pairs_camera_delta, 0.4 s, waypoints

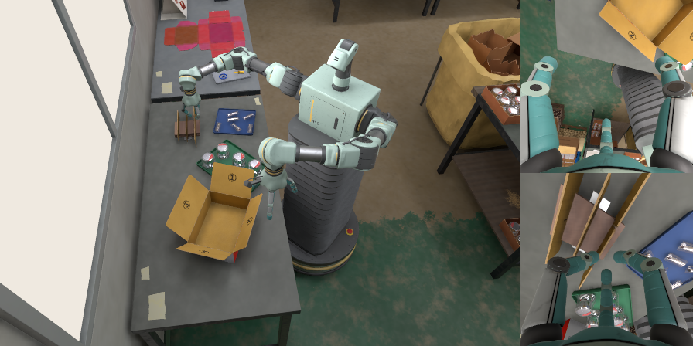R -348 -310 2044, 0 62 78, 99 -10 7, 26, tips 0 -21 146, 18 11 147, -18 11 147. L 46 82 1345, 1 62 78, -77 -49 40, 142, tips 0 82 147, 71 -41 147, -71 -41 147. Base. Camera 2345, -1 -62 -78

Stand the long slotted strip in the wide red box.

R: position x=-3 y=+36 z=+42 rotation rx=+0.5 ry=-0.1 rz=-0.5 thumb thumb_x=+0 thumb_y=+0 thumb_z=+0 index index_x=+0 index_y=+0 index_z=+0 middle middle_x=+0 middle_y=+0 middle_z=+0 | L: position x=+0 y=+0 z=+0 | base forward=+0 left=+0 turn_left=+0.0
